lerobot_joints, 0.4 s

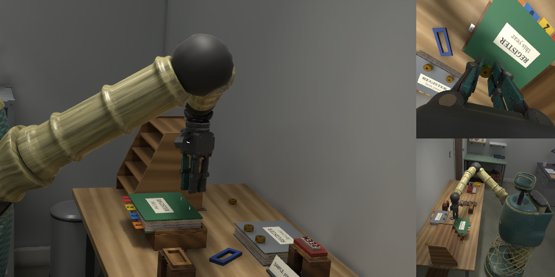R joints 133 35 54 113 119 71 -123, 654 -111 952, 0 0 -100, -9 100 0, 22. Torso joints 493. Base. Camera -252 -1543 1467, 53 81 -22, 84 -53 7
{"j1.pos": 132.6, "j2.pos": 35.5, "j3.pos": 53.7, "j4.pos": 113.3, "j5.pos": 119.2, "j6.pos": 71.2, "j7.pos": -123.4, "grip.pos": 19, "t1.pos": 493.2, "forward.pos": 0.0, "left.pos": 0.0, "turn_left.pos": 0.0}

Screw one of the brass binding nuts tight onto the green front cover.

{"j1.pos": 131.7, "j2.pos": 35.0, "j3.pos": 53.3, "j4.pos": 113.9, "j5.pos": 118.3, "j6.pos": 69.9, "j7.pos": -122.4, "grip.pos": 0, "t1.pos": 493.1, "forward.pos": 0.1, "left.pos": 0.0, "turn_left.pos": 0.0}
